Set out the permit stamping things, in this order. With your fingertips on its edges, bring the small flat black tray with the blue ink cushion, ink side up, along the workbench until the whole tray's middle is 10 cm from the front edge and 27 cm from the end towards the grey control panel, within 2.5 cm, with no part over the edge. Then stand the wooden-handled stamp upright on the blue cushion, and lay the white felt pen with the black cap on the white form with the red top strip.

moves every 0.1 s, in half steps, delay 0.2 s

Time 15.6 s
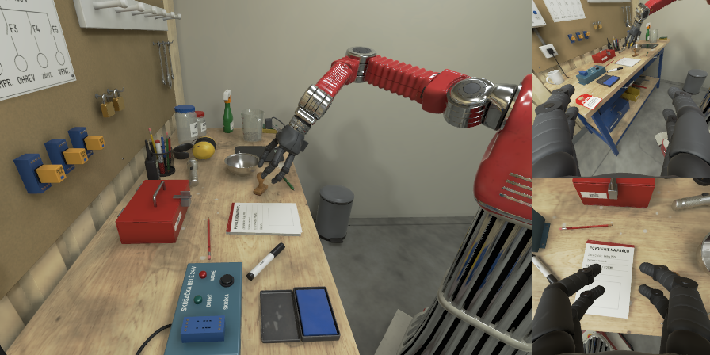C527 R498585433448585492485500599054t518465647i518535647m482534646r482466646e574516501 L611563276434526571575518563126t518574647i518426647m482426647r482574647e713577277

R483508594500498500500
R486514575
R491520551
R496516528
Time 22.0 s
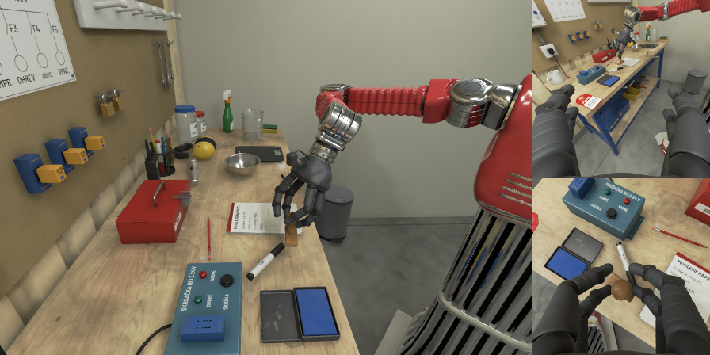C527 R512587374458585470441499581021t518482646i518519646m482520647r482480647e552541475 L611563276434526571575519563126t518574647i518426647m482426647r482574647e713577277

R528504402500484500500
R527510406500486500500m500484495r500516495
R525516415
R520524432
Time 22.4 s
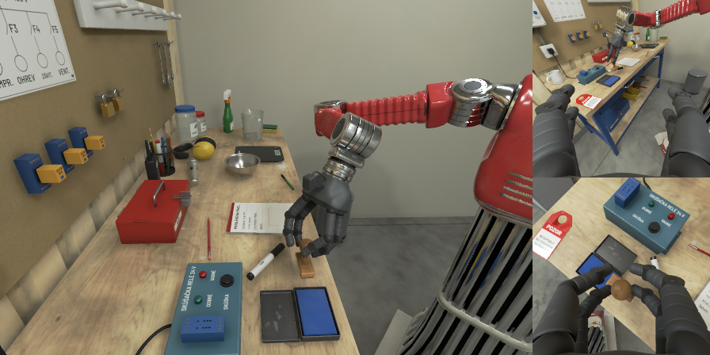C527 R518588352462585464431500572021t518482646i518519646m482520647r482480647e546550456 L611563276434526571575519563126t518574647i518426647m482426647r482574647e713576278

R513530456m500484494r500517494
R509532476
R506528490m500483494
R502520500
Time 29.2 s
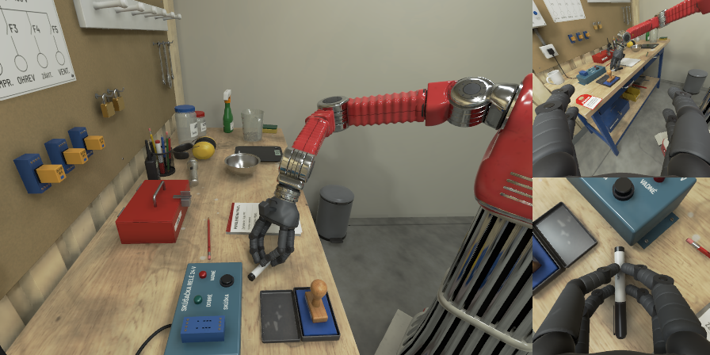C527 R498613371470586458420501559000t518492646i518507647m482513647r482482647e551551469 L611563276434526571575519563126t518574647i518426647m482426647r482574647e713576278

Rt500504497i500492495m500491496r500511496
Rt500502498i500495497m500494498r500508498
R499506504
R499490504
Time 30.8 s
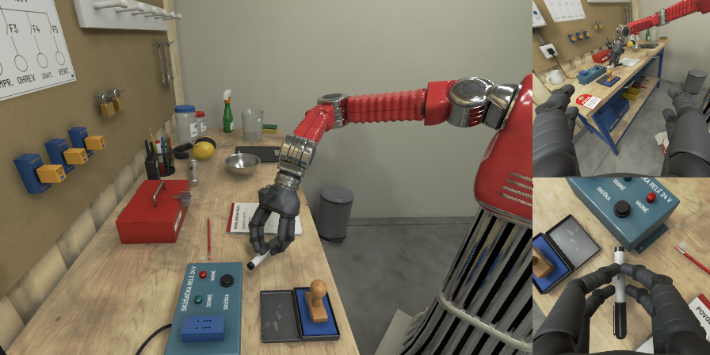C527 R497605372470586459420500559000t518492646i518505646m482512646r482483647e551548470 L611563276434526571575518563126t518574647i518426647m482426647r482574647e713576278

R499486570500520500500
R498492568498528500500
R499496564500534500500
R498498558500536500500
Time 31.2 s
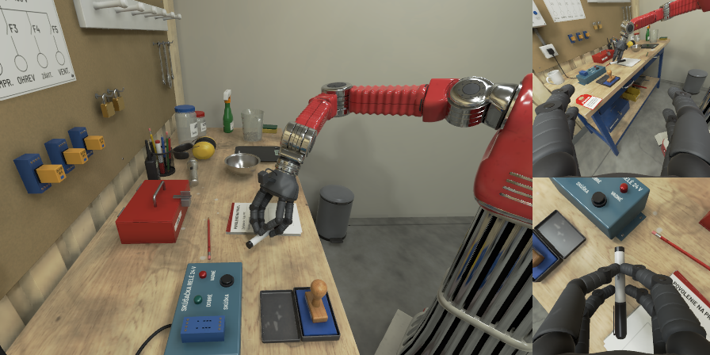C527 R497601386465586462427500568000t518492646i518505646m482512646r482483647e554541479 L611563276434526571575518563126t518574647i518426647m482426647r482574647e713576278

R498498558500538500500
R498500556500538500500
R498502558502538500500
R498504556500536500500
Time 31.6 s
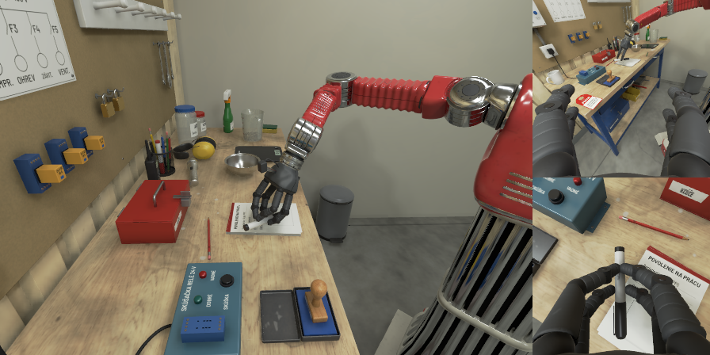C527 R496601398456585472448501585000t518492646i518505646m482512646r482483647e558534486 L611563276434526571575519563126t518574647i518426647m482426647r482574647e713576278

R498506556500536500500
R499512553500536500500
R499520551502532500500
R498528537502520500500
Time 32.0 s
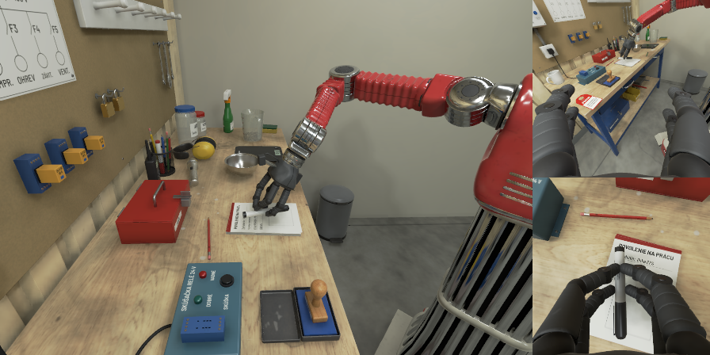C527 R495603411450585486473500596000t518492646i518505646m482512646r482483647e561530489 L611563276434526571575519563126t518574647i518426647m482426647r482574647e713576278

R499532525
R501530514
R501518504
R500510500
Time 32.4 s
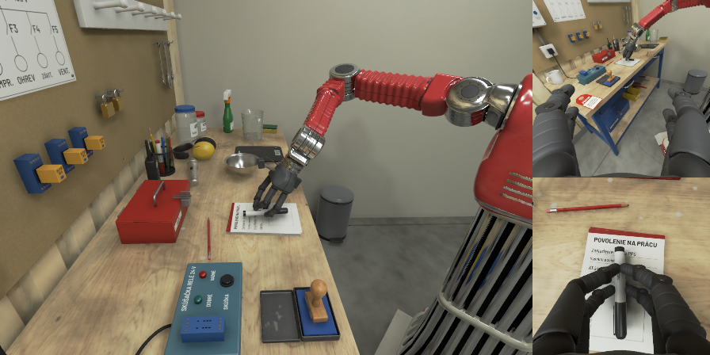C527 R495610419449586493485500599000t518492646i518505646m482512646r482483647e562529490 L611563276434526571575518563126t518574647i518426647m482426647r482574647e713576278

R502504502500500500500
R502504502
hold
hold
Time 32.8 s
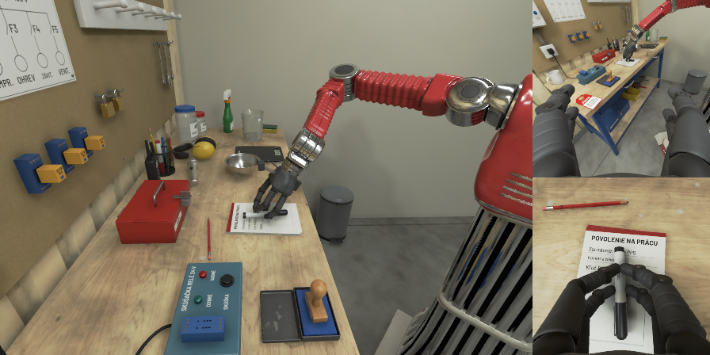C527 R495611418449585492485500599000t518492646i518505646m482513646r482484646e561529490 L611563276434526571575519563126t518574647i518426647m482426647r482574647e713576278

hold
R500498500500500500500
hold
hold
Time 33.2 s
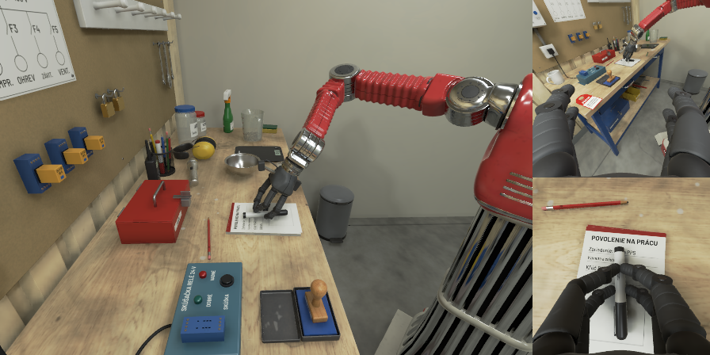C527 R495611418449585492485500599000t518492646i518505646m482512646r482484646e562529490 L611563276434526571575519563126t518574647i518426647m482426647r482574647e713576278

hold
Rt500501499i500497498
Rt500496500i500503500m500499499r500502499
Rt500484501i500516501m500511500r500492500
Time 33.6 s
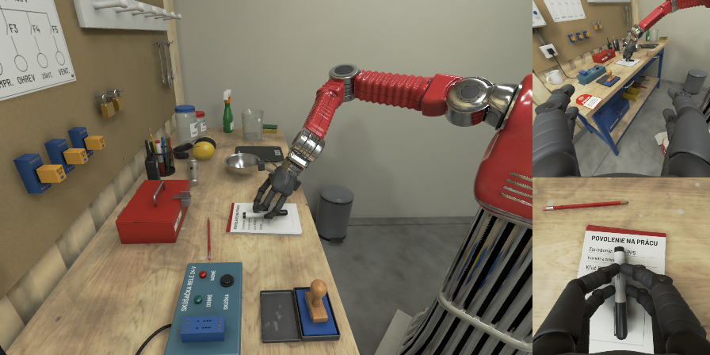C527 R495611418449585492485500599000t518492646i518505646m482513646r482484646e561530490 L611563276434526571575519563126t518574647i518426647m482426647r482574647e713576278

Rt500476501i500527501m500520500r500484500
R500498502t500478500i500526500m500521500r500482500
Rt500488500i500516500m500518500r500484500
Ri500507500m500513500r500488500
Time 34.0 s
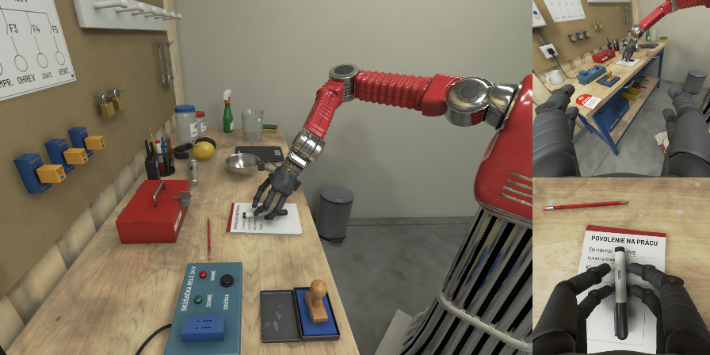C527 R495611418449585492485500599034t518473647i518523647m482524646r482475646e561530490 L611563276434526571575519563126t518574647i518426647m482426647r482574647e713576278

Rt500499500r500492500
Rm500505500
R502480502m500502500
R502458502m500500501r500500501
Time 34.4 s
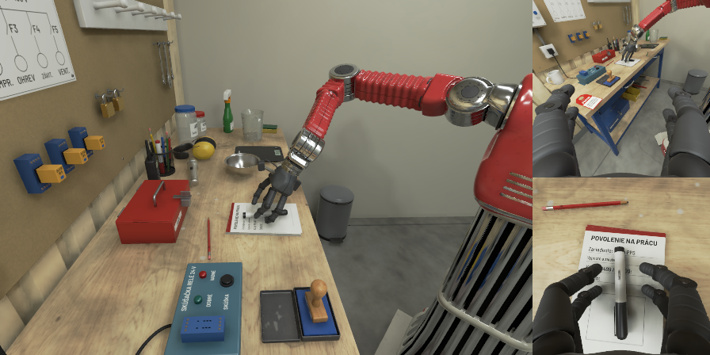C527 R495611418449586492485500599052t518466647i518534647m482539646r482461646e562529490 L611563276434526571575519563126t518574647i518426647m482426647r482574647e713576278

R511434502m500496501r500504501
R525420503m500494500r500505500
R540416506r500505500
R555420507
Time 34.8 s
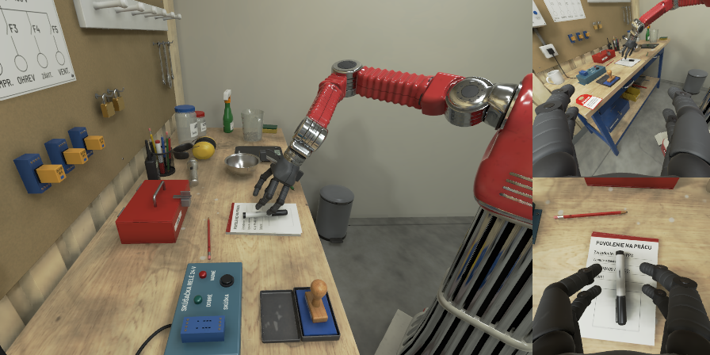C527 R496601419449585492485500599052t518465647i518534647m482539647r482462647e563526491 L611563276434526571575518563126t518574647i518426647m482426647r482574647e713576278

R565428508
R570438509
R572442509
R570452509
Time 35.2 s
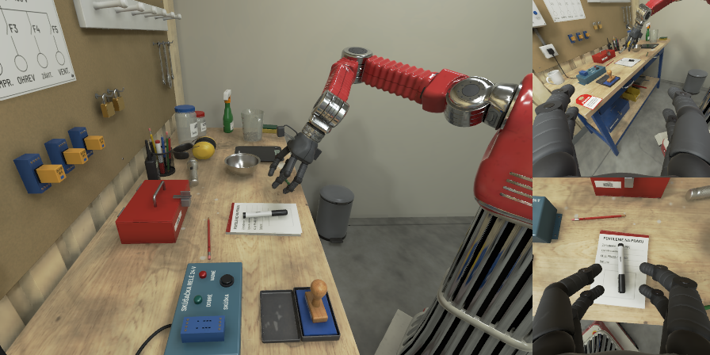C527 R509585420448585492485500599052t518465647i518534647m482535646r482465647e570516497 L611563276434526571575518563126t518574647i518426647m482426647r482574647e713576278

R559462508
R544472505
R525484503e512498508
R509494502
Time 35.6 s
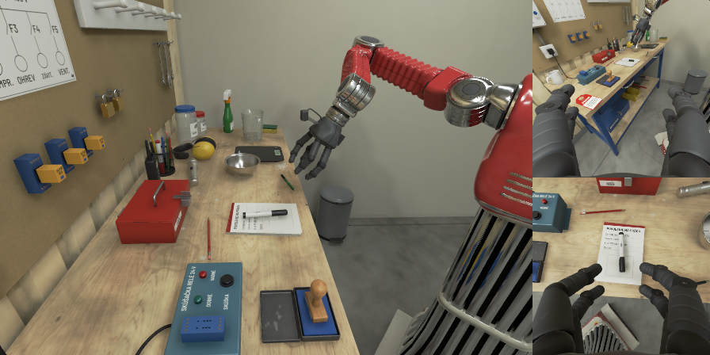C527 R523576422448585492485500599052t518465647i518534647m482535646r482466647e578508502 L611563276434526571575519563126t518574647i518426647m482426647r482574647e713576278

hold
hold
hold
hold
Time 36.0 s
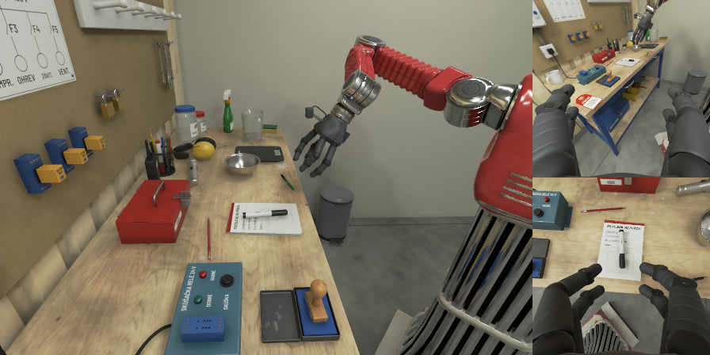C527 R525575422449585492485500599052t518465647i518534647m482535646r482466647e580507503 L611563276434526571575519563126t518574647i518426647m482426647r482574647e713577277

hold
hold
hold
hold
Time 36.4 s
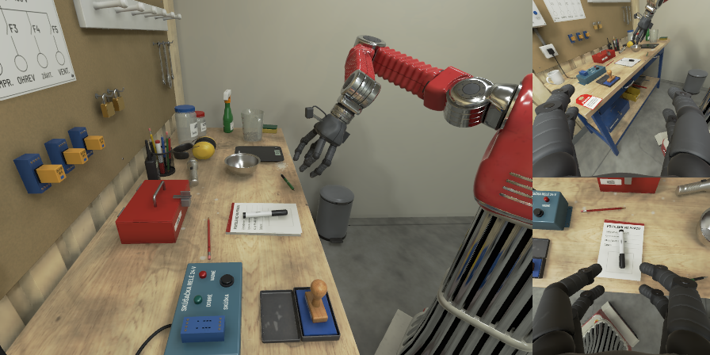C527 R525575422449585492485500599052t518465647i518534647m482535646r482466647e580507503 L611563276434526571575519563126t518574647i518426647m482426647r482574647e713577277

hold
hold
hold
hold
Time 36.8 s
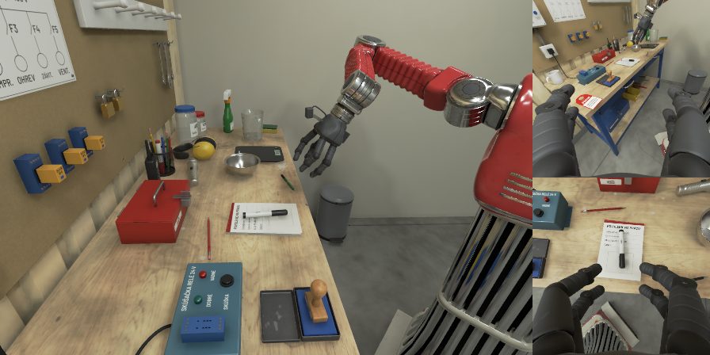C527 R525575422449585492485500599052t518465647i518534647m482535646r482466647e580507503 L611563276434526571575519563126t518574647i518426647m482426647r482574647e713577277

hold
hold
hold
hold
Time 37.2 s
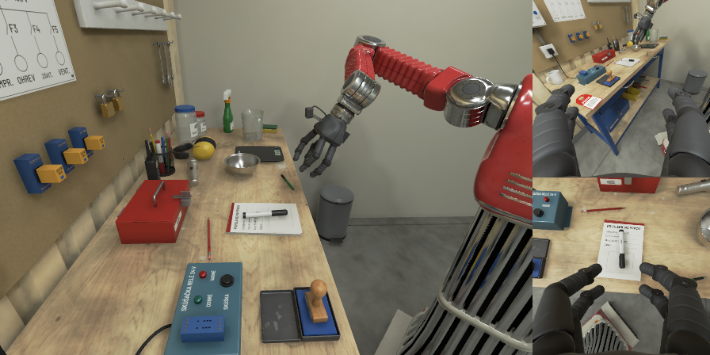C527 R525575422449585492485500599052t518465647i518534647m482535646r482466647e580507503 L611563276434526571575519563126t518574647i518426647m482426647r482574647e713577277

done
